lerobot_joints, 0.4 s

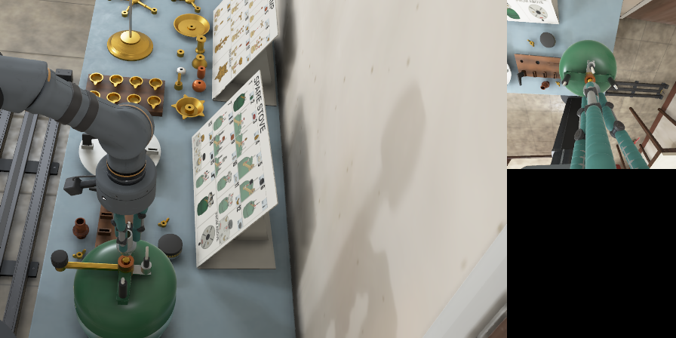R joints 40 -47 17 109 -17 64 -59, 505 -57 312, 0 1 -100, 75 -67 0, 22. Torso joints 830. Camera 568 -783 1391, 13 64 -76, 99 -3 15
{"j1.pos": 39.8, "j2.pos": -47.1, "j3.pos": 16.5, "j4.pos": 108.6, "j5.pos": -17.0, "j6.pos": 64.1, "j7.pos": -58.6, "grip.pos": 17, "t1.pos": 830.4}

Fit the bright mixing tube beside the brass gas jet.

{"j1.pos": 40.1, "j2.pos": -47.6, "j3.pos": 17.5, "j4.pos": 110.1, "j5.pos": -16.0, "j6.pos": 60.9, "j7.pos": -57.5, "grip.pos": 8, "t1.pos": 830.4}
